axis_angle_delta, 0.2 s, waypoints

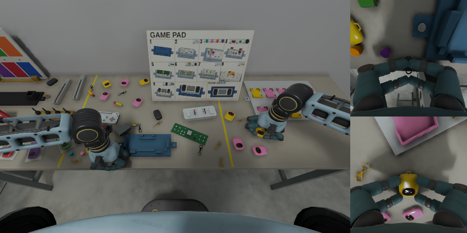R 406 -341 774, 1 -1 -100, -42 -91 0, 22, tips 19 -19 107, 19 19 107, -19 18 106, -19 -19 107. L 275 219 777, -17 -1 -98, 6 -100 0, 0, tips 19 6 109, 19 -8 109, -19 -6 109, -19 6 109. Base. Head 0 56. Camera 122 1 1320, 56 0 -83, 0 -100 0

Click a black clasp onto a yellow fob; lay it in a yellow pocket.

right position: 0.0 0.0 0.0; rotation: 0.06 1.00 -0.02 0.6; gripper: 0.7; thumb: 0.0 0.9 -0.6; index: 0.0 -1.4 -1.0; middle: 0.0 -1.3 -1.0; ring: 0.0 1.5 -1.2
left position: 0.2 -0.3 2.8; rotation: -0.78 0.24 -0.58 1.3; thumb: 0.0 -0.2 -0.1; index: 0.0 0.4 -0.2; middle: 0.0 0.4 -0.2; ring: 0.0 -0.4 -0.2
base: 0.0 0.0 0.0
head: -0.1 -0.1
